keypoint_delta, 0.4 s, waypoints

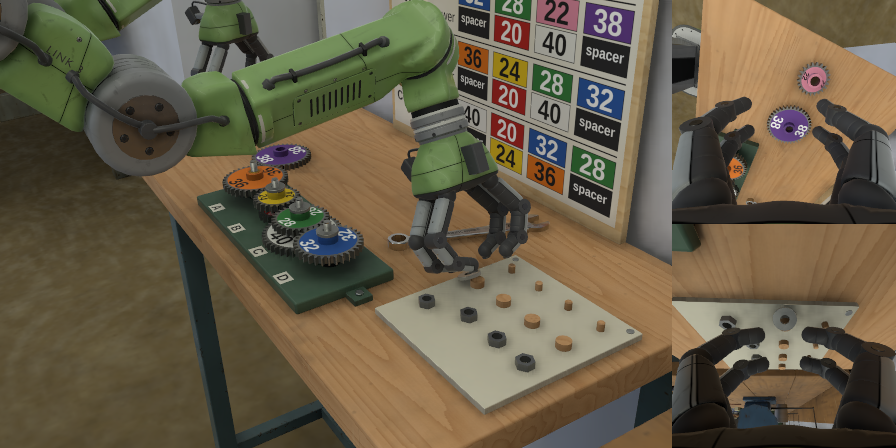R 132 428 687, 23 90 -37, 85 0 53, 36, tips 19 -26 131, 18 26 131, -18 25 130, -18 -25 131. L -188 359 1155, 0 100 0, 65 0 76, 72, tips 18 44 146, 18 -44 146, -18 -44 146, -18 44 146. Base. Camera 466, -3 47 88, 100 7 0

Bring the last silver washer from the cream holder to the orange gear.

R502523501493499497503499499t500500500i500500500m500500500r500500500 L500500500503500503497500497t500500500i500499500m500499500r500500500 B500500500
